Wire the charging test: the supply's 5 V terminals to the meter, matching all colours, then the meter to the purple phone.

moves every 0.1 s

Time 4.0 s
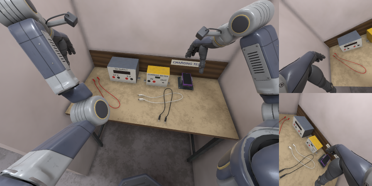C549 R561579365500600500480500598096t515488623i521606624m504606625r487607622l472604602e608578297 L429571360500600500520500402096t515512623i521394624m504394625r487393622l472396602e461582304

R499499498 L499499498
Lm500502500
Li498500500m500519499r500511501l500502501
L499500499i496500500m500544485r500542494l502524507
Li495500500m501555462r502564467l506554496
Lm502542456r503552448l507561468
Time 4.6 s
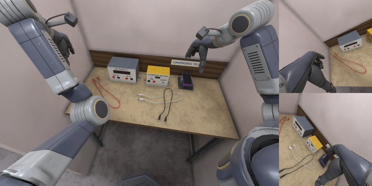C549 R561579365500600500480500598096t515488623i521606624m504606625r487607622l472604602e608578297 L429571360500600500520500402081t515512623i517394624m504438610r488436614l474422609e461582304

Li498500500m502518468r502524453l504538454
Ll502512463
R499499499 Lm501501494l500501486
Lm500500496r500500498l501500498
Lr500499499l501500498
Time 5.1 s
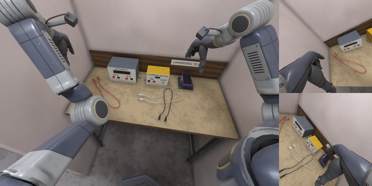C549 R561579365500600500480500598096t515488623i521606624m504606625r487607622l472604602e608578297 L429571360500600500520500402072t515512623i516395624m506456575r490460567l479462563e461582304

R496499499501499501500
R492500499502497502500e495508503
R487501498502495503500e491514505 Ll500500499
R483501498503494504500e488518506 Ll500500499
R479501498504493506500e485522506
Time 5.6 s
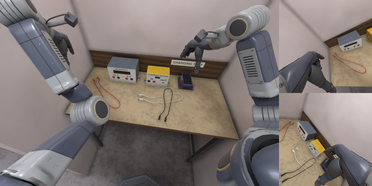C549 R556580365495600503474496596096t515488623i521606624m504606625r487607622l472604602e605583298 L429571360500600500520500402072t515512623i516395624m506456575r490460566l479461561e461582304

R476502497505492508500e481526506
R475503495505491508500e478530505
R474504494505491509500e475532503
R474505493506492510500e471534501
R474506492506493511500e467536497
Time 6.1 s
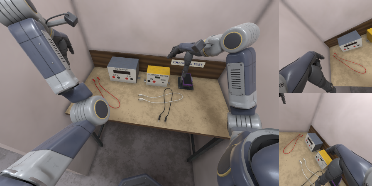C549 R540582363475596511460479589096t515488623i521606624m504606625r487607622l472604602e592600300 L429571360500600500520500402072t515512623i516395624m506456575r490460566l479461560e461582304

R475508491505493511500e464536494
R478511490505494510500e463536489
R481515488505496510500e462535483
R484518486503497509500e461533478
R487521485502499508500e462529474
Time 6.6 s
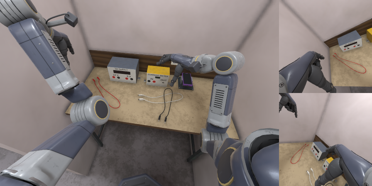C549 R529590358457589516458464583096t515488623i521606624m504606625r487607622l472604602e572619292 L429571360500600500520500402072t515512623i516395624m506456575r490460566l479461560e462582304

R490524484501500507500e465526470
R493527482500501505500e468522467
R496529481499502503500e471518464
R499531479498502501500e474514462
R501532477497502499500e479511462
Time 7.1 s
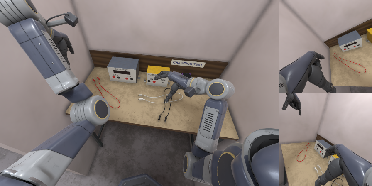C549 R527606348451586516463463585096t515488623i521606624m504606625r487607622l472604602e554631273 L429571360500600500520500402072t515512623i516395624m506456575r490460566l479461560e462582304

R503531476496503498500e483508463
R505529477496503497500e487504465
R505526477496502496500e490501467
R506524478496501495500
R507521479496501495500
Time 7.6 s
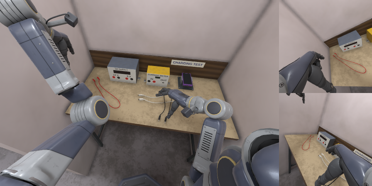C549 R530621336458590512464472589096t515488623i521606624m504606625r487607622l472604602e547633253 L429571361500600500520500402072t515512623i516395624m506456575r490460566l479461560e462582304

R507517482496501496500
R506514485497501496500
R505510489498500496500
R503505492499500498500
R501502496
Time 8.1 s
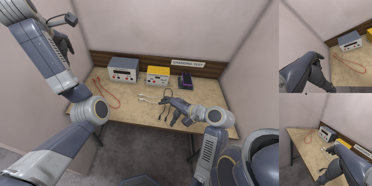C549 R533627330463593509464477590096t515488623i521606624m504606625r487607622l472604602e546632244 L429571361500600500520500402072t515512623i516395624m506456575r490460566l479461560e462582304

hold
hold
hold
hold
R499499498
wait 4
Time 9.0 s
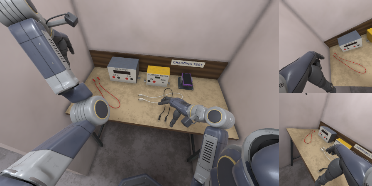C549 R532627330463593509464477590096t515488623i521606624m504606625r487607622l472604602e546632244 L429571361500600500520500402072t515512623i516395624m506456575r490460566l479461560e462582304

L499502499
L496506498501500500500
L493511498e493513497
L491516497501501500500e489518495
L488520496e487521493
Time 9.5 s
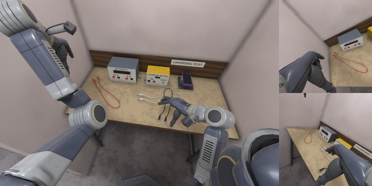C549 R532627330463593509464477590096t515488623i521606624m504606625r487607622l472604602e546633244 L426577360500600501519501402072t515512623i516394624m506456575r490460566l479461560e459587303

L487524495502501501500e486525490
R500500498 L485528493502501501500e485529487
L485530490502502500500e484531484
L485532487503502500500e483532480
L485535484503502500500e482534475
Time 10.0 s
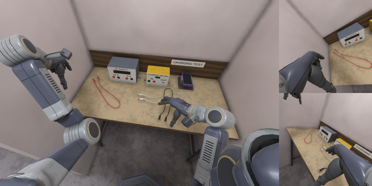C549 R533627329463593509464477590096t515488623i521606624m504606625r487607622l472604602e546632244 L418594356499600505517505402072t515512623i515394624m506456575r490460566l479461560e451603295

L486536481502503499500e483534471
L488535478502503498500e484533467
L491534474503503498500e486532463
L495533471503504498500e489530459
L499531469503504497500e493527457
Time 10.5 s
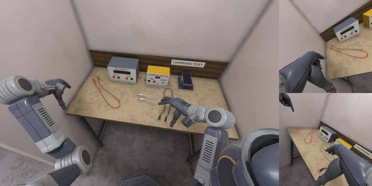C549 R533627329463593508464477590096t515488623i521606624m504606625r487607622l472604602e546632244 L413611344502600510511509401072t515512623i515394624m506456575r490460566l479461560e443621275

L502528468503504496500e496523455
L506525467503504495500e499520454
L510521467503504494500e502516455
L513517468503503494500e506512457
L515514469503503494500e508509459
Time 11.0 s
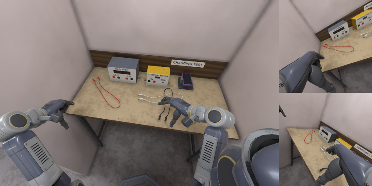C549 R533627330463593509464477590096t515488623i521606624m504606625r487607622l472604602e546632244 L418624327512598515505515401072t515512623i515394624m506456575r490460566l479461560e443632250

L516511470503503493500e510506461
L517507473503503493500e511503465
L517503477503502494500
L516501480503502494500
L514500482502501494500
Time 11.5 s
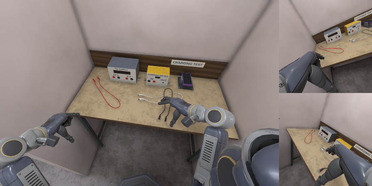C549 R532627330463593509464477590096t515488623i521606624m504606625r487607622l472604602e546632244 L428628313526594521503521402072t515512623i515394624m506456575r490460566l479461560e449633231

L512499486502501495500
L510499490501501497500
L507499493501501498500
L503499496
hold
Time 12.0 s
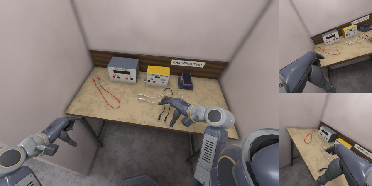C549 R532627330463593509464477590096t515488623i521606624m504606625r487607622l472604602e546632244 L432627309530593522503523403072t515512623i515394624m506456575r490460566l479461560e452632225

L500500499
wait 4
L500499498
hold
L501499498
hold
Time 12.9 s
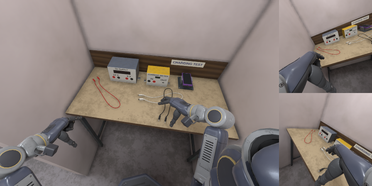C549 R532627330463593509464477590096t515488623i521606624m504606625r487607622l472604602e546632244 L432627309530593522503523403072t515512623i515394624m506456575r490460566l479461560e452632224

hold
hold
B502501495
B507502483
B514503467
B521504453
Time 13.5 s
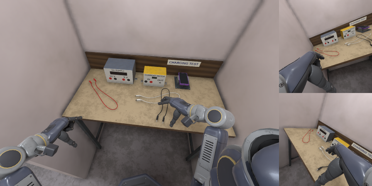C549 R532627330463592509464477590096t515488623i521606624m504606625r487607622l472604602e546633246 L432627309530593523503523403072t515512623i515394624m506456575r490460566l479461560e452632226

B526504442
B529505435
B530505431
B530505431
B529505434
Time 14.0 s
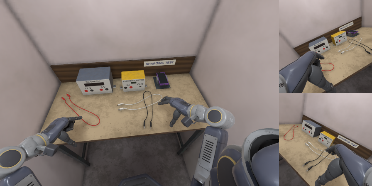C549 R533627330463593509464477590096t515488623i521606624m504606625r487607622l472604602e546632245 L432627309530593522503522403072t515512623i515394624m506456575r490460566l479461560e452632227

B526505441
B521504451
B515503465
B509501480
hold
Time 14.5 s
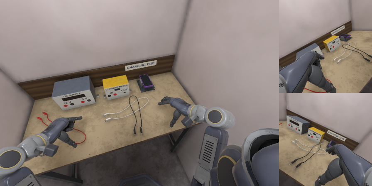C549 R533627329463593508464477590096t515488623i521606624m504606625r487607622l472604602e546632243 L432627308530593522502522403072t515512623i515394624m506456575r490460566l479461560e453632224

hold
hold
hold
hold
hold
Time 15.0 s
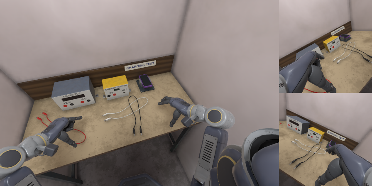C549 R532627330463593509464477590096t515488623i521606624m504606625r487607622l472604602e546632245 L432627309530593522503523403072t515512623i515394624m506456575r490460566l479461560e452632224

hold
hold
L506500501499506499500t500498501i500502501
L512501504498513498500t500490501i500510501
L519504508497520498500t500488501i500512501
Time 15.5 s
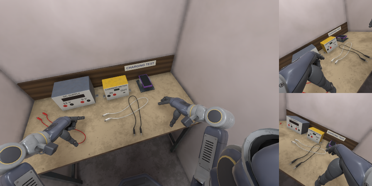C549 R532627330463593509464477590096t515488623i521606624m504606625r487607622l472604602e546632245 L434627310533593518494521402068t515510624i515398625m506456575r490460566l479461560e450633228

L526507510496525497500t500487501i500512500
L535510513495529497500i500512490
L542514515494530498500i500514484
L546517517494530499500t500499497i501511484
L548519518494529499500t500495493i501510491
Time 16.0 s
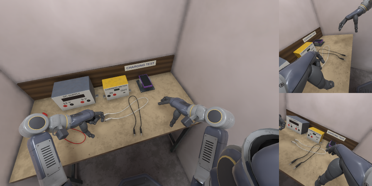C549 R533627330463593509464477590096t515488623i521606624m504606625r487607622l472604602e546632244 L455634316539591488445513418043t515496625i516421611m506456575r490460566l479461560e444633244

L550520519494529499500t500490486i501510497
L550522518494529500500t500489484i501511500
L548523517495529501500t501490488i501505500
L545524517495529502500t501491494i501504500
L540524515495528502500t501490498
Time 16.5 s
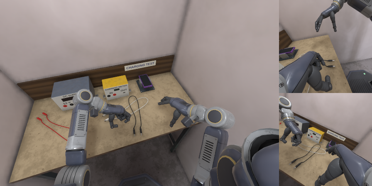C549 R533627330463593509464477590096t515488623i521606624m504606625r487607622l472604602e546632244 L480647325522588459409504460022t516481607i518433608m506456575r490460566l479461560e443627266

L534523512496525502500i500503499m500500499
L524523508498517502500t501491497i502512495m500500497r500500498l500499498
L515521505500509501500t501499500i500501500m500501500r500500499l500500499
L507513502t500499500i499498501m500500501
Lt500500501r500500501
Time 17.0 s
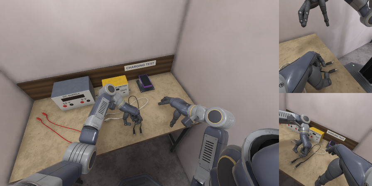C549 R532627329463593509464477590096t515488623i521606624m504606625r487607622l472604602e545632244 L492657329506586450401500487009t517472606i519439606m506457573r490460565l478461559e447618280

hold
L499499499500500500500
hold
hold
L501506496
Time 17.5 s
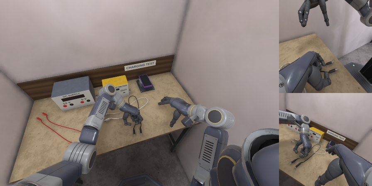C549 R532627329463593509464477590096t515488623i521606624m504606625r487607622l472604602e546632244 L492658329506587450401500487011t517471606i518435608m506456574r490460566l478461559e447618280

L502513492
L502518488
L502519487500501500500t500496500i500504500
L501516489t500495500i500505500
L500511492
